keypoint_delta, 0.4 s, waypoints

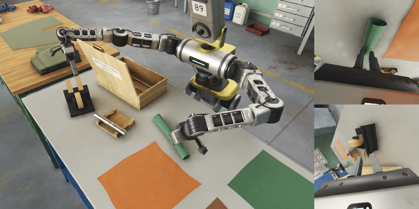R -417 645 989, 31 72 -62, -31 69 65, 26. L 85 739 627, -23 87 44, -89 0 -46, 16. Base. Camera 780, 0 66 76, 100 0 0

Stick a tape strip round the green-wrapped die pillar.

R503498495500504503502497497 L499503500505500502497500498 B500500500
